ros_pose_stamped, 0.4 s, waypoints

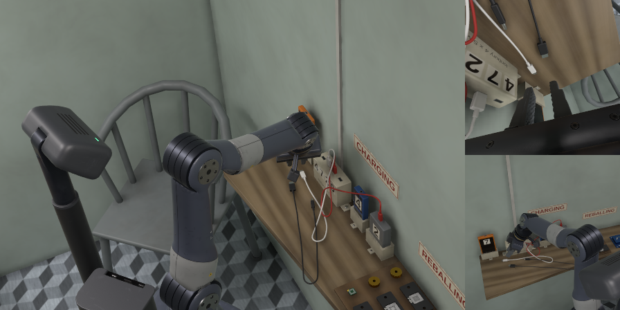R 514 -70 89, 40 26 -88, -53 85 1, 25. Base. Camera -796 -705 1475, 62 39 -68, 44 -89 -11
pose: {position: {x: 0.5140, y: -0.0696, z: 0.0891}, orientation: {x: -0.267, y: 0.931, z: 0.072, w: 0.237}}
gripper: {position: 0.0248}
base: {forward: 0.0000, left: 0.0000, turn_left: 0.000}

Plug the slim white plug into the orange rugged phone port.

pose: {position: {x: 0.5270, y: -0.0695, z: 0.0438}, orientation: {x: -0.089, y: 0.922, z: 0.037, w: 0.376}}
base: {forward: -0.0002, left: -0.0001, turn_left: 0.000}
